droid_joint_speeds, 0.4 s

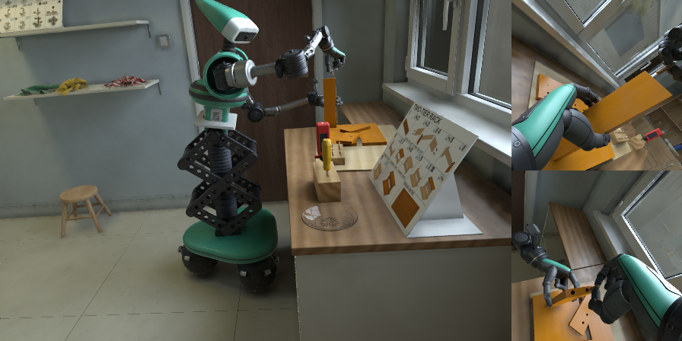R joints 107 25 -77 90 79 -70 28, 566 45 1039, 1 5 -100, 77 64 4, 0, tips 18 35 106, 19 54 107, 6 43 69, -10 41 61, -21 40 55. L joints 26 12 -3 89 96 -65 15, 551 58 892, -23 -97 -1, -97 23 0, 54, tips 15 -11 124, 24 -80 125, 6 -80 126, -10 -43 56, -22 -42 51. Torso joints 189. Base. Camera 184 -1836 1291, -2 93 -36, 100 -1 -9

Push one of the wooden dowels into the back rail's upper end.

[-0.04, -0.01, -0.01, -0.02, 0.00, 0.01, -0.01, 1.00, 0.000, 0.000, 0.000, 0.000, 0.000, 0.000, 0.000, 0.000, 0.000, 0.000, 0.000, 0.000, 0.000, 0.000, 0.000, 0.00, 0.00, 0.00, 0.00, 0.00, 0.00, 0.00, 0.59, 0.000, 0.000, 0.000, 0.000, 0.000, 0.000, 0.000, 0.000, 0.000, 0.000, 0.000, 0.000, 0.000, 0.000, 0.000, 0.000, 0.000, 0.000, 0.000]
